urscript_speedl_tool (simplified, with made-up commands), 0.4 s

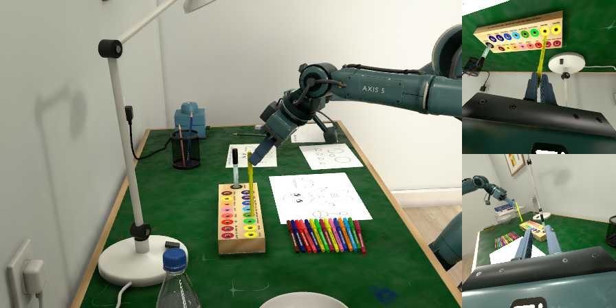R 139 416 1565, -57 0 -82, -82 1 57, 26. L 35 397 1115, -57 78 25, -40 0 -91, 8. Base. Camera 594, -1 33 94, 100 4 0

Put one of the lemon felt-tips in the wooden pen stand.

right: speedl(in_tool([0.000, 0.000, 0.000, 0.00, 0.00, 0.00]), a=5)
right: rq_move(194)
left: speedl(in_tool([0.013, -0.002, 0.014, 0.02, -0.01, -0.03]), a=5)
left: rq_move(254)
set_base([0.000, 0.000, 0.000])
